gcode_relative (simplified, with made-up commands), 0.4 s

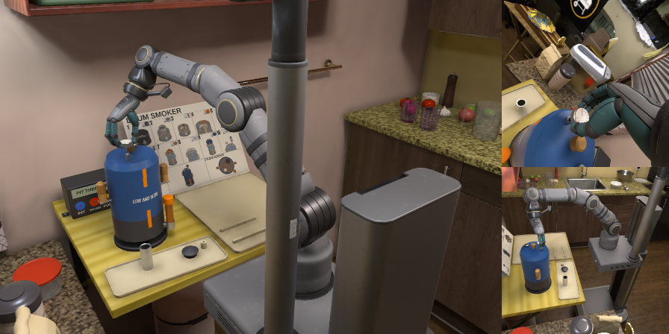R 516 206 317, 0 -2 -100, -11 99 -2, 26, tips 12 17 104, 20 55 105, 5 56 106. Base. Camera -489 519 718, 74 -52 -43, -57 -82 0

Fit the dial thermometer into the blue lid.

G91 G1 X-0.8 Y0.4 Z-10.7 A-1.2 B-0.3 C0.0 S10.9
